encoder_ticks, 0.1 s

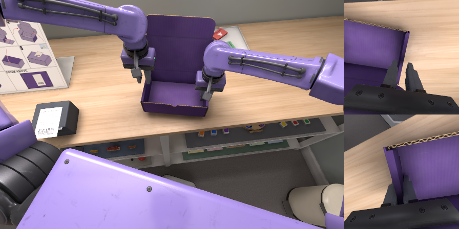R joints 100 15 68 88 -55 -85 83, 491 -4 909, 0 0 -100, -19 98 0, 13. L joints 143 43 32 117 -42 -73 79, 448 223 992, 0 0 -100, -19 98 0, 22. Torso joints 765. Base. Head 17 63. Camera 111 18 1460, 43 13 -89, 29 -96 0
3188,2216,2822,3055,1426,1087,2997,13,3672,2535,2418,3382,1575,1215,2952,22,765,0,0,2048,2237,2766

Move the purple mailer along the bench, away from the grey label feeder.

3189,2219,2822,3059,1425,1089,2998,0,3673,2535,2417,3385,1573,1216,2954,22,765,-14,1,1976,2237,2765
